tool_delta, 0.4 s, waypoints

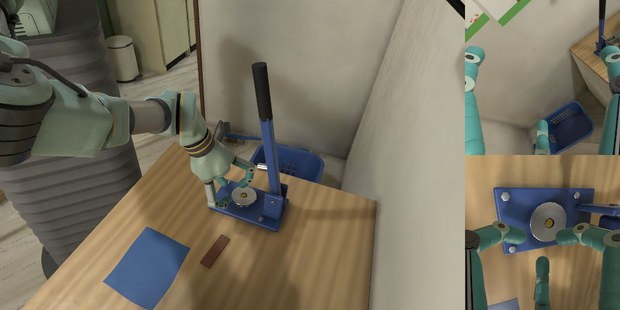R 6 510 450, 41 91 5, 57 -22 -79, 39, tips 0 -30 134, 23 13 133, -23 14 133. L -131 46 907, 79 33 -52, -57 6 -82, 142, tips 0 82 147, 71 -41 147, -71 -41 147. Camera 565, 1 67 75, 100 -1 0

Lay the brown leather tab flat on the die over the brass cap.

R470538470492531468503t500501499i502501500m498501500 L500500500
